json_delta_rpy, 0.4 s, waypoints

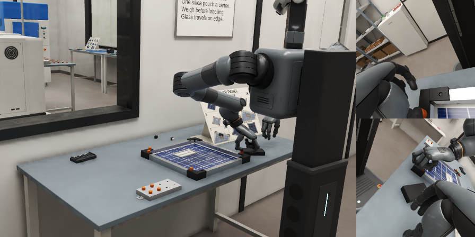R 393 -323 76, 0 0 -100, -9 100 0, 39, tips 17 19 124, 26 75 125, 6 74 125, -13 40 66. L 332 -91 40, 0 0 -100, 77 63 0, 19, tips 18 -22 106, 26 -71 109, 6 -44 75, -13 -40 66. Base. Camera -882 1161 620, 80 -55 -24, -56 -83 4

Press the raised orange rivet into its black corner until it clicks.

{"right": {"position": {"x": 0.2, "y": 0.0, "z": -0.3}, "thumb": {"thumb_x": -0.1, "thumb_y": 0.1, "thumb_z": 0.0}, "index": {"index_x": -0.1, "index_y": 0.1, "index_z": 0.0}, "middle": {"middle_x": 0.0, "middle_y": 0.1, "middle_z": 0.0}, "ring": {"ring_x": -0.1, "ring_y": 0.0, "ring_z": 0.1}}, "left": {"position": {"x": 0.1, "y": 0.7, "z": -13.9}, "rotation": {"roll": 0.0, "pitch": 0.1, "yaw": 0.0}, "thumb": {"thumb_x": 0.2, "thumb_y": 0.9, "thumb_z": 1.3}, "index": {"index_x": -0.2, "index_y": 0.3, "index_z": 0.0}, "middle": {"middle_x": 0.0, "middle_y": 0.0, "middle_z": -0.5}, "ring": {"ring_x": -0.1, "ring_y": -0.1, "ring_z": -0.1}}}
